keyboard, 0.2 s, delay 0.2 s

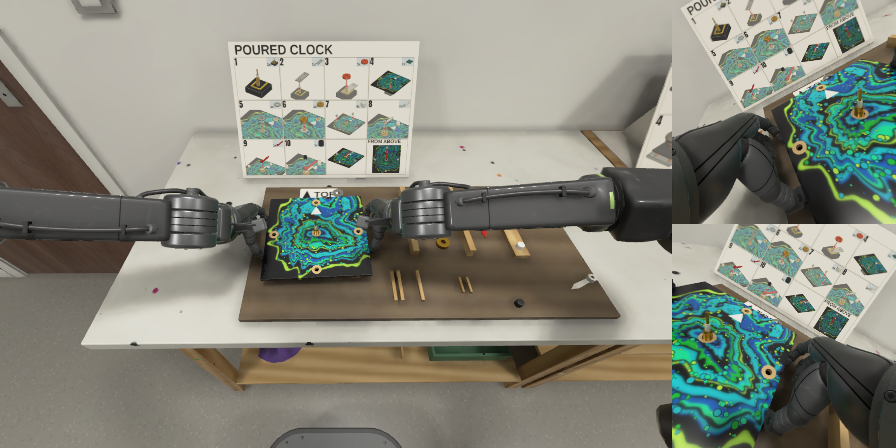R 66 467 363, -26 97 -1, -2 1 100, 42, tips 12 2 102, 15 78 103, 5 36 62, -9 34 55, -18 33 50. L -144 465 351, 26 96 1, 8 -1 -100, 44, tips 11 -1 102, 15 -78 103, 5 -37 62, -8 -34 55, -18 -33 51. Base. Head 0 50. Camera 498, 0 77 64, 100 0 0

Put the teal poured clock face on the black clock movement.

R> d3 r16 thumb -1 -2 0 index -1 1 0 L> a3 r16 index -2 -1 0
